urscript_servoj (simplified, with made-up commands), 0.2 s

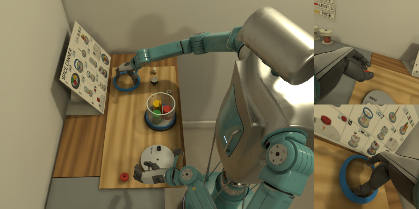R joints 36 45 -41 64 29 -48 48, 549 -472 36, 0 0 -100, 88 -48 0, 91, tips 15 -4 124, 24 103 125, 7 102 126. L joints 37 46 -77 120 -18 -56 146, 447 91 150, 41 -71 -58, -87 -50 0, 18, tips 15 -30 125, 21 -63 125, 4 -63 125. Torso joints 437. Base. Camera 385 593 1180, 0 -62 -79, -100 1 -1
right: servoj([0.6346, 0.7812, -0.7113, 1.1111, 0.4984, -0.8450, 0.8369])
right: rq_move(13)
right: set_thumb([0.015, -0.004, 0.124])
right: set_index([0.024, 0.103, 0.125])
right: set_middle([0.007, 0.102, 0.126])
left: servoj([0.6430, 0.8108, -1.3505, 2.0981, -0.3148, -0.9742, 2.5416])
left: rq_move(207)
left: set_thumb([0.015, -0.030, 0.125])
left: set_index([0.021, -0.063, 0.125])
left: set_middle([0.004, -0.063, 0.125])
set_torso([0.437])
set_base([0.000, 0.000, 0.0000])

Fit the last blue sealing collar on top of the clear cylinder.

right: servoj([0.5823, 0.8952, -0.6984, 1.3283, 0.5747, -0.8950, 0.7897])
right: rq_move(0)
right: set_thumb([0.015, -0.024, 0.117])
right: set_index([0.025, 0.112, 0.122])
right: set_middle([0.006, 0.118, 0.122])
left: rq_move(206)
left: set_thumb([0.015, -0.030, 0.124])
left: set_index([0.021, -0.064, 0.125])
left: set_middle([0.004, -0.064, 0.126])
set_base([0.000, 0.000, -0.0001])
